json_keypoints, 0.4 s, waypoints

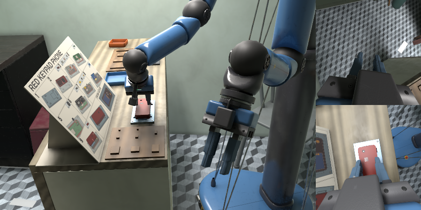R 503 -1 50, -10 -47 -88, -98 21 0, 34. L 424 525 171, 43 38 -82, 67 -74 0, 30. Base. Camera 608 967 592, -14 -85 -50, -98 20 -6
{"right": {"points": [514.5, 54.5, 155.2, 529.4, -7.0, 49.7, 476.1, 4.3, 49.6]}, "left": {"points": [372.9, 479.5, 269.1, 441.3, 506.8, 171.1, 407.6, 544.1, 170.9]}, "base": [0.0, 0.0, 0.000]}

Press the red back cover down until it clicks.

{"right": {"points": [515.2, 55.6, 142.9, 529.5, -6.7, 37.7, 476.2, 4.7, 37.9]}, "left": {"points": [372.9, 479.4, 269.1, 441.3, 506.7, 171.1, 407.7, 544.0, 170.9]}}
